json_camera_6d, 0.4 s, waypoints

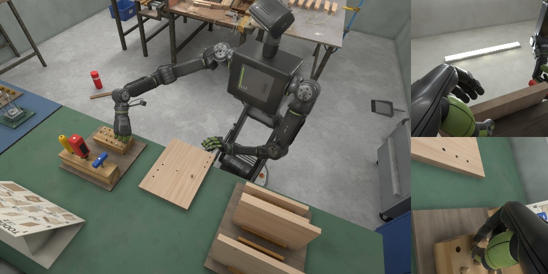R -398 18 1131, -31 68 67, 36 73 -58, 0, tips 15 37 124, 16 56 125, 7 44 67, -10 41 60, -22 40 54. L -9 57 1230, -86 33 -38, -5 70 71, 42, tips 15 -18 124, 20 -76 125, 4 -76 125, -12 -76 122, -27 -78 109. Base. Camera 1778, 6 -64 -77
{"right": {"position": [-0.398, 0.018, 1.131], "rotation": [0.883, -0.062, 0.466, 0.356, 0.734, -0.578], "gripper": 0.000, "thumb": [0.015, 0.037, 0.124], "index": [0.016, 0.056, 0.125], "middle": [0.007, 0.044, 0.067], "ring": [-0.010, 0.041, 0.060], "little": [-0.022, 0.040, 0.054]}, "left": {"position": [-0.009, 0.057, 1.230], "rotation": [-0.501, -0.632, 0.592, -0.046, 0.702, 0.711], "gripper": 0.042, "thumb": [0.015, -0.018, 0.124], "index": [0.020, -0.076, 0.125], "middle": [0.004, -0.076, 0.125], "ring": [-0.012, -0.076, 0.122], "little": [-0.027, -0.078, 0.109]}, "base": [0.000, 0.000, 0.000]}

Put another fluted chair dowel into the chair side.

{"right": {"position": [-0.399, 0.016, 1.129], "rotation": [0.883, -0.062, 0.465, 0.356, 0.734, -0.579], "gripper": 0.000, "thumb": [0.016, 0.042, 0.123], "index": [0.017, 0.051, 0.123], "middle": [0.007, 0.044, 0.067], "ring": [-0.010, 0.041, 0.059], "little": [-0.021, 0.040, 0.054]}, "left": {"position": [-0.009, 0.057, 1.230], "rotation": [-0.501, -0.632, 0.592, -0.047, 0.702, 0.710], "gripper": 0.042, "thumb": [0.015, -0.018, 0.124], "index": [0.021, -0.076, 0.125], "middle": [0.004, -0.075, 0.125], "ring": [-0.012, -0.077, 0.121], "little": [-0.027, -0.078, 0.109]}, "base": [0.000, 0.000, 0.000]}
